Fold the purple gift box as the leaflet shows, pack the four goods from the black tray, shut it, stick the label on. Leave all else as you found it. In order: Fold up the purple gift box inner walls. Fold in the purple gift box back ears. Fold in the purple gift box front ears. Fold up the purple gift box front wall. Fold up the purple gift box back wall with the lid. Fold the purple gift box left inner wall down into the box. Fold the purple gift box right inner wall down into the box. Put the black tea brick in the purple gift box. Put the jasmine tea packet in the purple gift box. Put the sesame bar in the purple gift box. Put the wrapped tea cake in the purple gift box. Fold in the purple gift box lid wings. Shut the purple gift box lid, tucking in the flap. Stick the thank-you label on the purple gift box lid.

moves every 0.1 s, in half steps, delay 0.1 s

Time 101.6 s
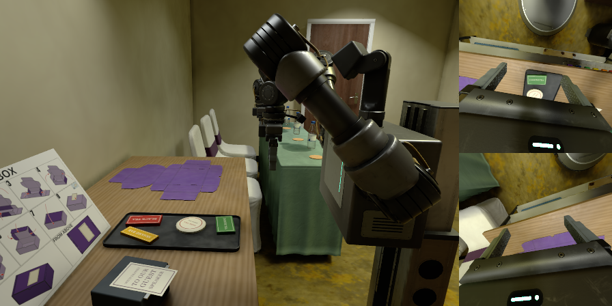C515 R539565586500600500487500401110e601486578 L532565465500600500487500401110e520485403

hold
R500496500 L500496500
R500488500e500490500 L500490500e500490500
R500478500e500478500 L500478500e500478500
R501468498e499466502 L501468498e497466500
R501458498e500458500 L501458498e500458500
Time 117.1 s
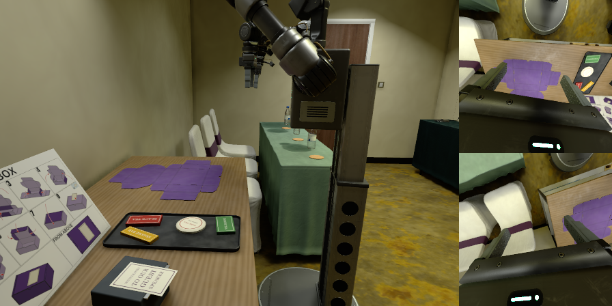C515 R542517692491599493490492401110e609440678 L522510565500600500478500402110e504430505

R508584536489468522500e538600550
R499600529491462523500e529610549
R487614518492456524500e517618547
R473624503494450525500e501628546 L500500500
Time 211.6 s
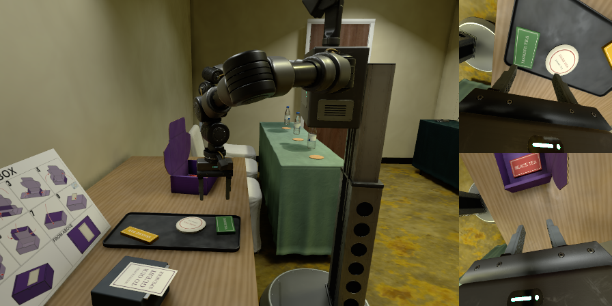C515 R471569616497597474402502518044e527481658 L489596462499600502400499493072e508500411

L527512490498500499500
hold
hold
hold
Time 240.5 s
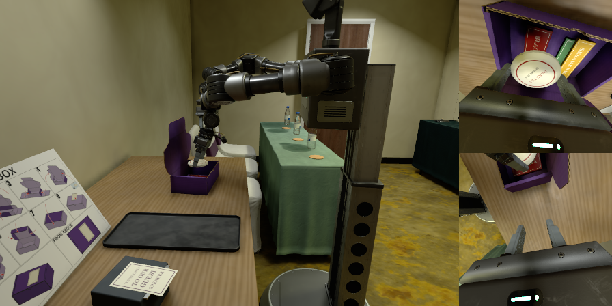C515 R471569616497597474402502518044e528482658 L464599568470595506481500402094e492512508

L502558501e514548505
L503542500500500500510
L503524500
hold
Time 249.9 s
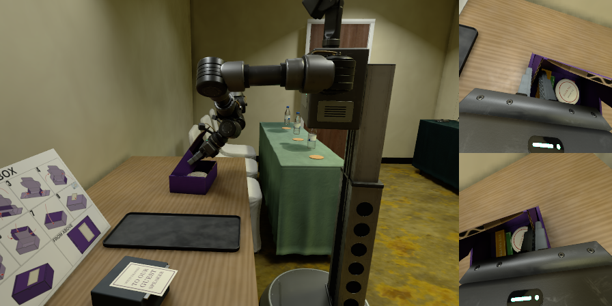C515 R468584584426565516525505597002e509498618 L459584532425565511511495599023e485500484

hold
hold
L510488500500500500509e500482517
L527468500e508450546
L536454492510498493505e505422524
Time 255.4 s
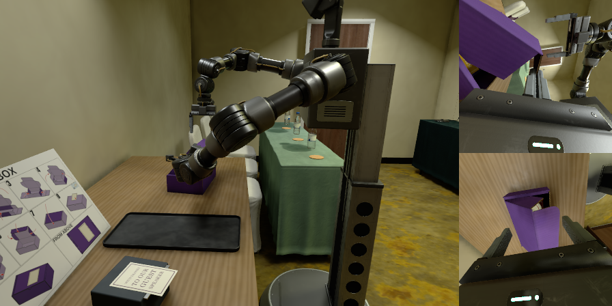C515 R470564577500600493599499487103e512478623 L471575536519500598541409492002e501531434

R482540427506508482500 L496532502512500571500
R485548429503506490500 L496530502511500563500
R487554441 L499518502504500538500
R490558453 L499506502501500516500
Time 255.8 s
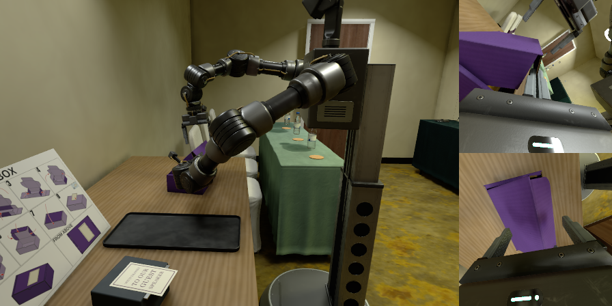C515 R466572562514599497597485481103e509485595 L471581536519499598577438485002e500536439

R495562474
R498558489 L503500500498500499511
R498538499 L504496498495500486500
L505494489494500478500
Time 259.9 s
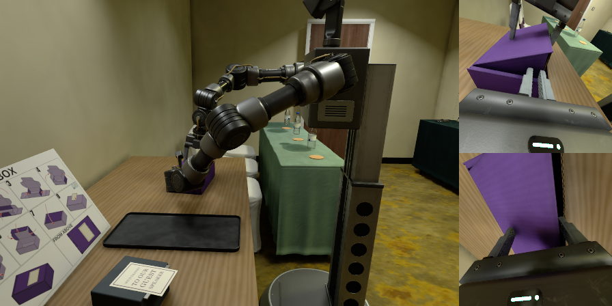C515 R463595556483599504596517480088e508499597 L464596530518523595598501481013e497532444

hold
R511512498498500493520
R517514497
R514514498
R514516498
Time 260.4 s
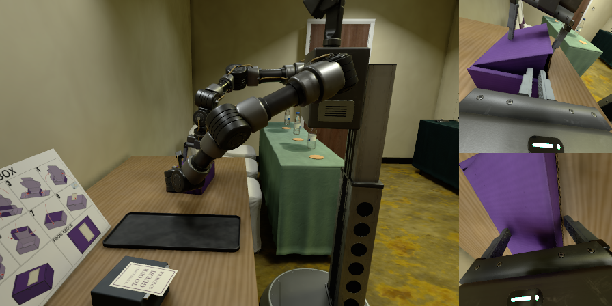C515 R464596556484599503597516480109e508499597 L464596530518523595598501481013e497532444

R517522497499498494500
R520528497
R520538497
R520544497e499520487
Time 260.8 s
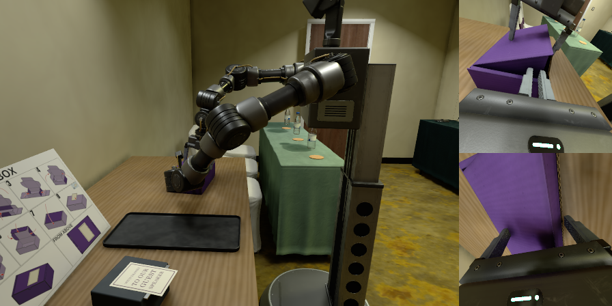C515 R465596556482598504596518480110e508500598 L464596530518523595598501481013e497532444

Re500518490
R514532498
hold
hold
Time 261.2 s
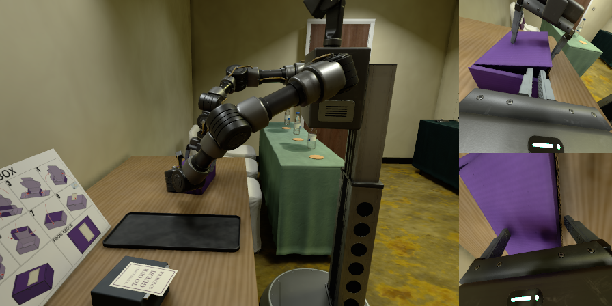C515 R466599556480598504596521480110e508501598 L464596530518523596598501481013e497532443

hold
hold
R503480500 L500488480497498498520
R500456503499500494460 L498466459496498495500
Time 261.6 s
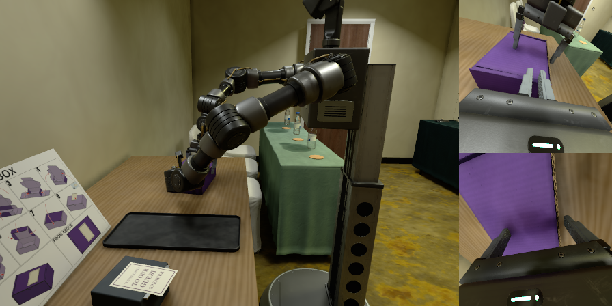C515 R467601556484599503597516480109e508503597 L464596531518523595598501481013e497532444

R488434523494502498460 L502452417498492486500e521452414
R476430549486502502460 L514454383497484478500e541452386
R460438585481502506460 L523464361494478468500
R445448609478500509460 L524468359493474462500
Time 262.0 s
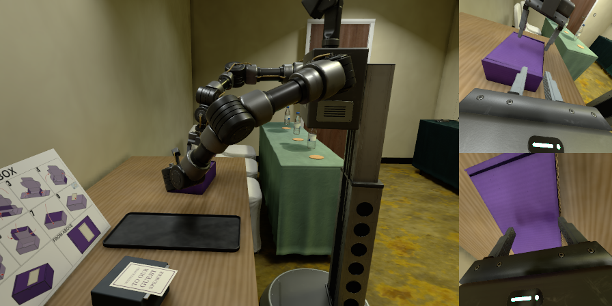C515 R465591560485599499597515479080e508495605 L464589516515524596599492487033e500524429

R437456623476502509460e526478631 L523472358493472455500e580462388
R438460618474502508460e529484616 L524476356493468452500
R462474576482502504460 L524478356492466450500
R485488531493500502467 L523480353491464448500
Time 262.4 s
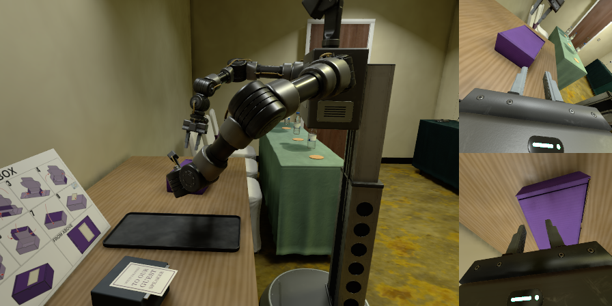C515 R454582582479596484596516476032e512490630 L468583488503527596593464507033e515515407

R500498500499500502500 L522482352490460446500
L521486349491456444500
L520488351490454443500e603470441
R500502503 L522490352490452443500e596472451
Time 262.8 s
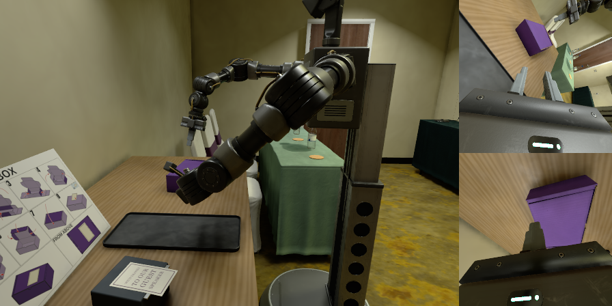C515 R452580585478596481595517475000e513490634 L473580459488534593569436533033e533507392

L519490353490448446500
L517494349489442447500
L516500346490436450500
L514504346493432455500
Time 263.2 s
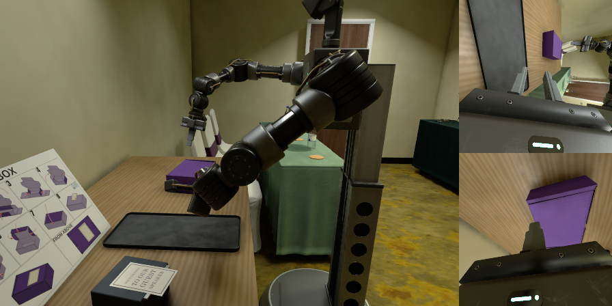C515 R452580586478596481595517475000e513490634 L476578430472548583525420555033e552502383

L509506346498426466500
L503510344501418476500
L496518350510410493500e569510494
L490522361520410510500e557526497
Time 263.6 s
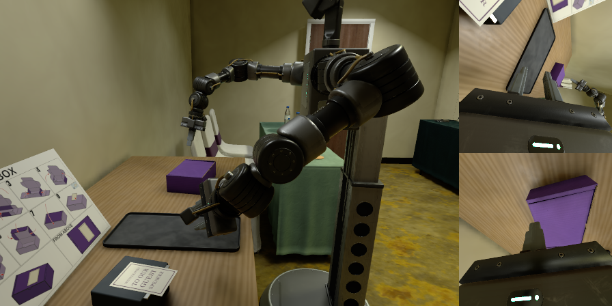C515 R452580586478596481595517475000e513491634 L478579399449560562475421556033e567500380

L488520405520432517500e522528501
L491512448515462516500e482508501
L488504476507480515500e448494504
L492506491506486512500e428500507
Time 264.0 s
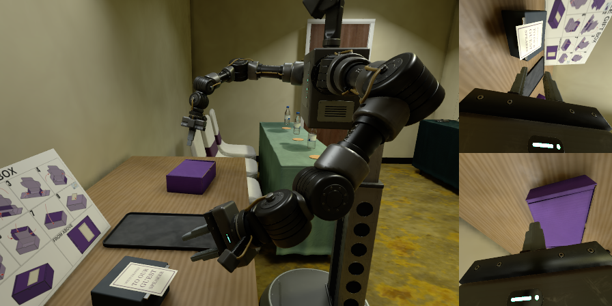C515 R452580585478596481595517475000e513490634 L476583378422549538460413530033e572504380

L491506496508488513500
L494508498511488513500
L495506494511488513500
L495506494511488513500
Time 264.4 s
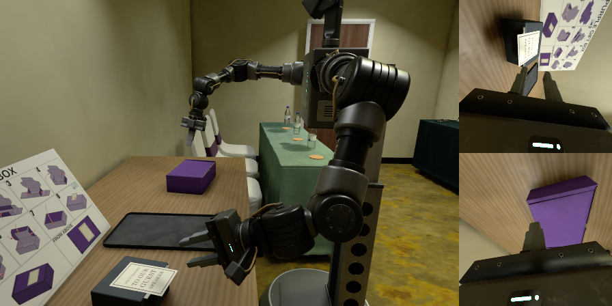C515 R452580586478596481595517475000e513490634 L475584376415541533464409522033e559505382

L493506492509490514500
L493506492509488514500
L493506492509488512500
L494506491509488512500
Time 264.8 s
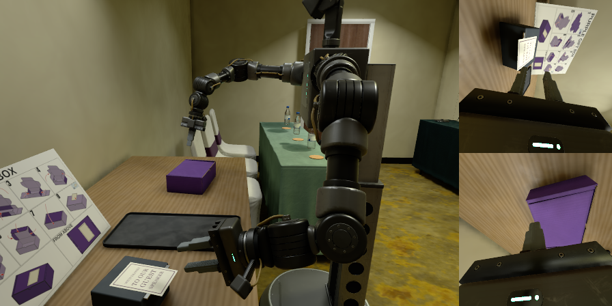C515 R452580586478596481595517475000e513490634 L474585374410532529471405513033e551513385

L498504493507492508500
hold
hold
hold
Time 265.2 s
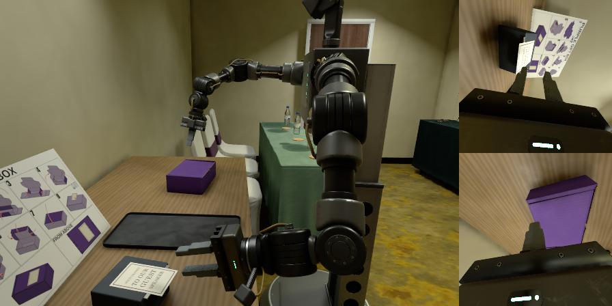C515 R452580586478596481595517475000e513490634 L473586373407526525475403507033e550518386

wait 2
R500498497 L501500498
R501498496
hold
L500500500
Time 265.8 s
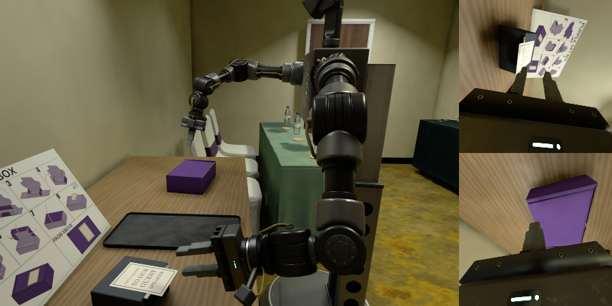C515 R452580585478596481595517475000e513490634 L473586373407526525475403507033e550518386

hold
hold
L503522500499498502497
L504544498
L493554502e502568521
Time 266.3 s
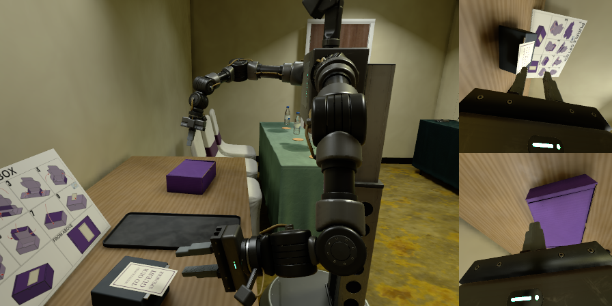C515 R452580585478596481595517475000e513490634 L473587373407526524475403507030e549520387

L478544503e505554521
L467530508500498500500e497540515
L463520510e492526514
L463512510e492518511
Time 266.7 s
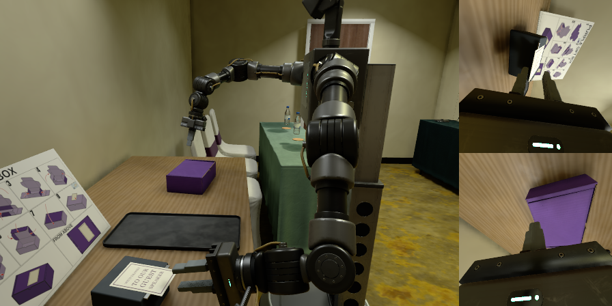C515 R452580585478596481595517475000e513490634 L470596373406525524475403507030e549532391

L468510506e494516508
L480504503e496508505
R500500500
hold
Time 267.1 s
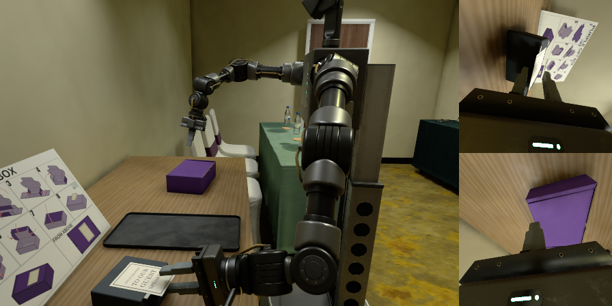C515 R452580585478596481595517475000e513490634 L464598375406526524475403507030e548535393

L502500501500500500492
hold
hold
hold
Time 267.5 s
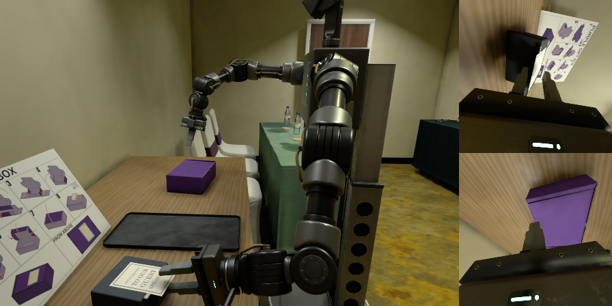C515 R452580585478596481595517475000e513490633 L464598375406526524475403507030e548535393

L500500500500500500492
hold
L500500500500500500494
hold
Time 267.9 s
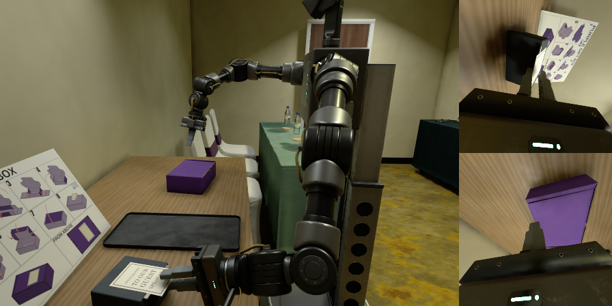C515 R452580585478596481595517475000e513490633 L464598375406526524475403507014e548535393

L500498500500500500497
hold
L502504501500500500497
hold
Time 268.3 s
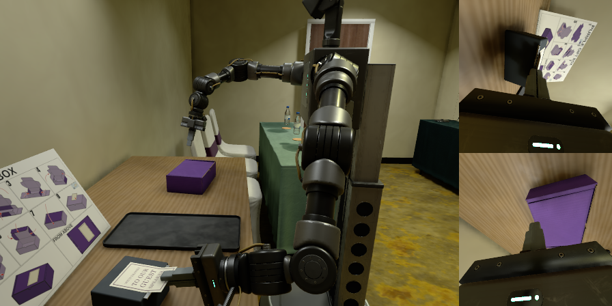C515 R452580585478596481595517475000e513490633 L464598375406525524476403507000e548535393

hold
L502506501500500497500
hold
hold
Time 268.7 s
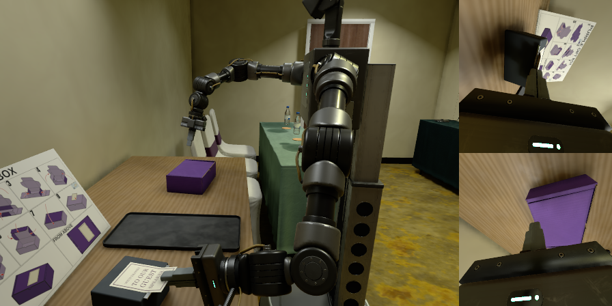C515 R452580585478596481595517475000e513490633 L464598375406524524477403506000e548536393

hold
L507478498
L514450495e517412460
L524428495e530392453
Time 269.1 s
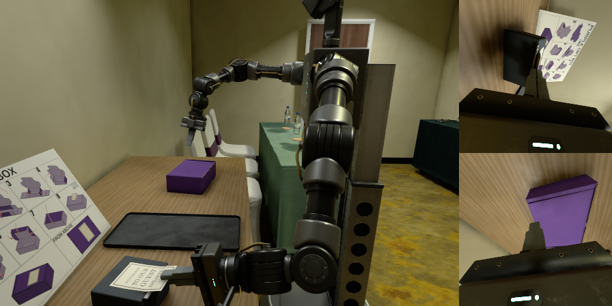C515 R452580585478596481595517475000e513490634 L464596375406525524476403506000e548534392

L527424500e537404460
L525426503501502498500
L518428516504502495500
L509438556507502490500
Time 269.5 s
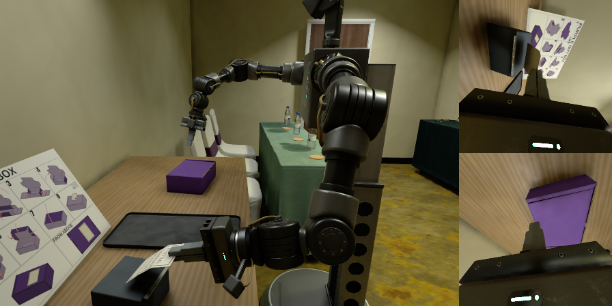C515 R452580585478596481595517475000e513490633 L469581374406526524475403506000e554514384

L502450596511504488500
L500462622513506485500
L500468629515508483500
L498476628516508482500
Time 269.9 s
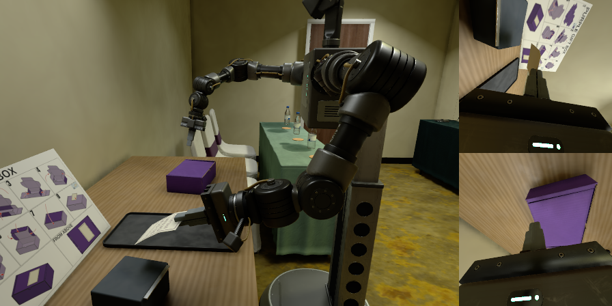C515 R452580585478596481595517475000e513490633 L469572393409531527467405500000e565498380

L498480628517508480500
L499482626517508480500
L499482626517506480500
L500484629517506480500
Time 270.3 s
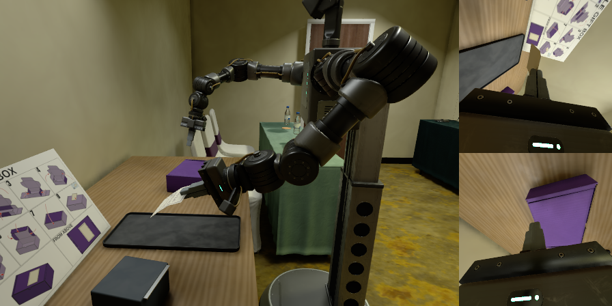C515 R452580585478596481595517475000e513490633 L469568417415539536455411491000e568493380

L500484629517506480500
L500486629517508480500
L499488626517508480500
L498490628517506480500
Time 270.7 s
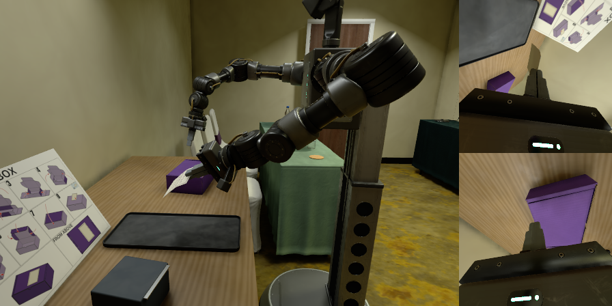C515 R452580585478596481595517475000e513490633 L469565443422545544444419484000e564496380

L499490626516506482500
L500490632515506483500
L501492630513506485500
L500492632513506485500e412544535
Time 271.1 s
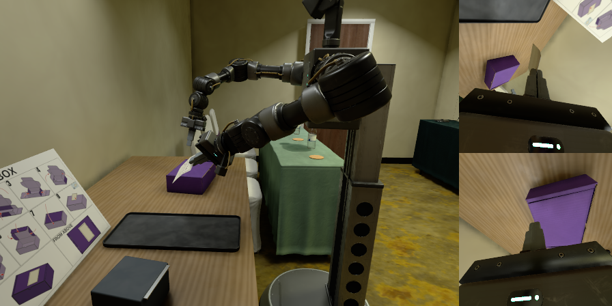C515 R452580585478596481595517475000e513490633 L469563468430549552434429478000e553503383

L499494626511506485500
L498494628509504487500
L500498629508504489500
L500500629
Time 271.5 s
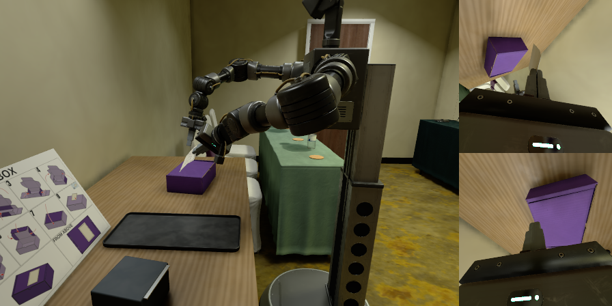C515 R452580585478596481595517475000e513490633 L469562493436551558427437475000e536512391

L499504626502502494500e394536586
L499504626500502497500e395530602
L498508625496500502500e398526611
L499512623491498506500e405530626
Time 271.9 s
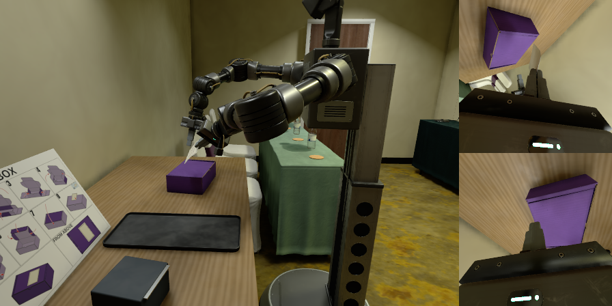C515 R452580585478596481595517475000e513490633 L469563518439553559424439476000e515519408

L497516622487496511500e412526644
L496520621481494516500
L494528617473492523500
L494538610465488534500
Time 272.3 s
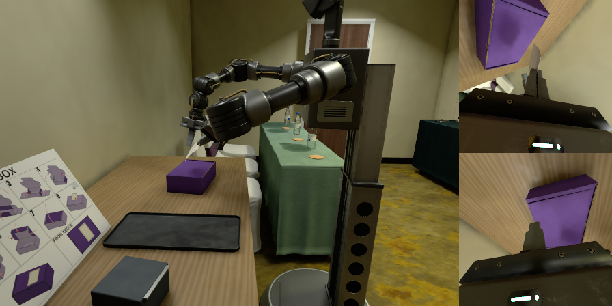C515 R452580585478596481595517475000e513490633 L468566542433553552430431480000e498525435

L494546602456484542500
L494558585447480553500
L497560565444480553500
L498542536460486540500
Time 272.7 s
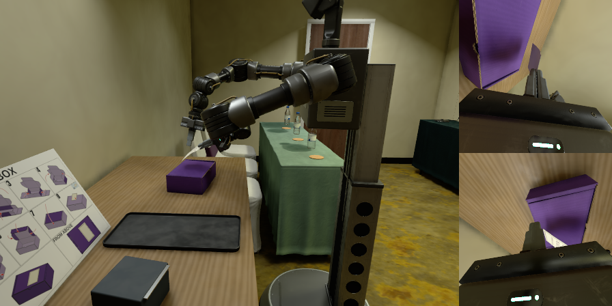C515 R452580585478596481595517475000e513490634 L467576561414542529456410498000e491532472

L501518513
hold
hold
hold
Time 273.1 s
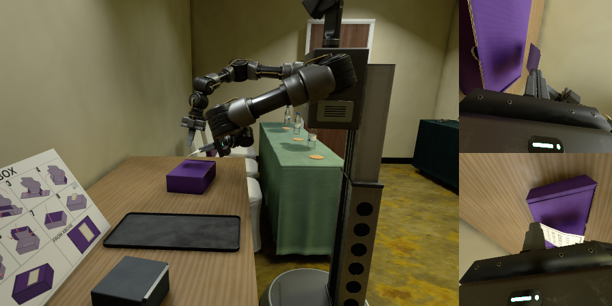C515 R452580585478596481595517475000e513490634 L467579564408534520467406507000e493535488

hold
hold
hold
hold
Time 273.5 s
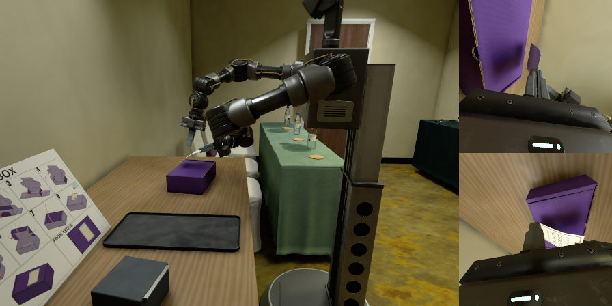C515 R452580585478596481595517475000e513490633 L467580564408534520467406508000e493535487

hold
hold
hold
L501516498
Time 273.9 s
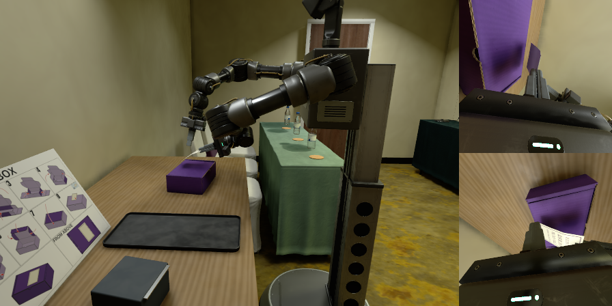C515 R452580585478596481595517475000e513490634 L467580564408534520467406507000e493535487

L501530496500498500500
L502538494
R501502496 L506538495
R499516474503500500500 L508538496
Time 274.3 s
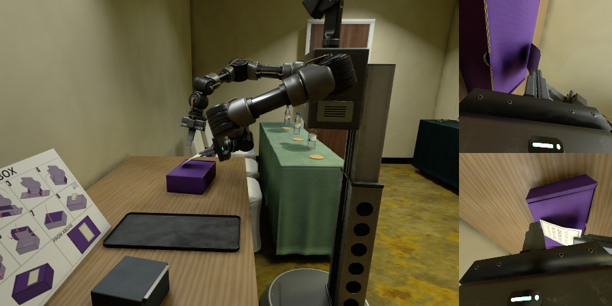C515 R452580585478596481595517475000e513490634 L467585563408534519467406507000e494534489

R497532450504500498500 L511538498
R494542434507498498500 L510538497
R493542432 L509538494
R494542434507500500500 L505524496
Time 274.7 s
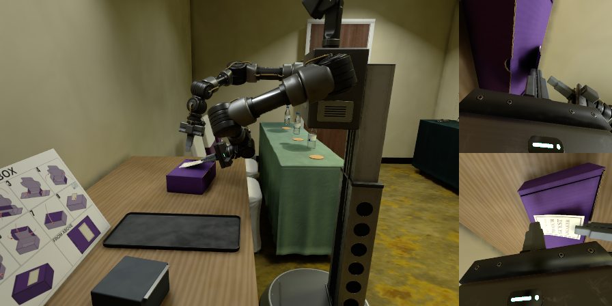C515 R451586576479596483596516476000e510494625 L469593562408534519467406507000e494535493

R495540439507500500500
R500526460
hold
hold
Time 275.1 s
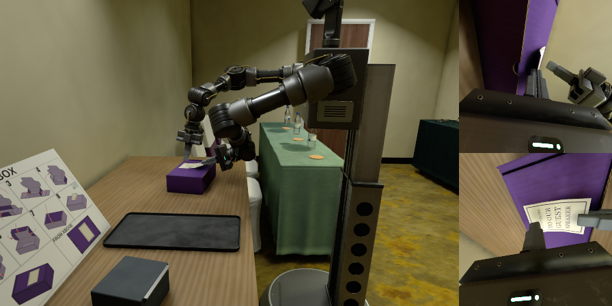C515 R450593566480597487596517477000e508500611 L469595562408534520467406507000e495535494

hold
hold
R498500499
hold
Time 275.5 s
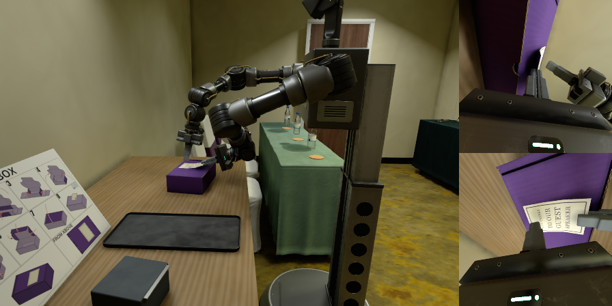C515 R450593566479597487596517477000e508500611 L469595562408534519467406507000e495535494

L501500498
hold
hold
R500510500 L501498498
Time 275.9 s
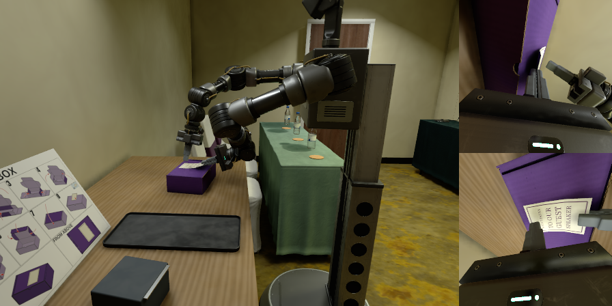C515 R450593566479597487596517477000e508500611 L469595562408534520467406507000e495535494

R500522500
R502530501e497514490
R500528500 L500500500500500500514
R500518500 L500498500
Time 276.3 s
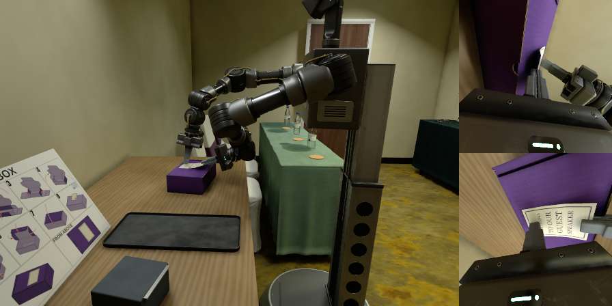C515 R450597566479597487596517477000e508502610 L469595562408534520467406507000e495535494

L500494500
L500494500
L503494500
L515494496
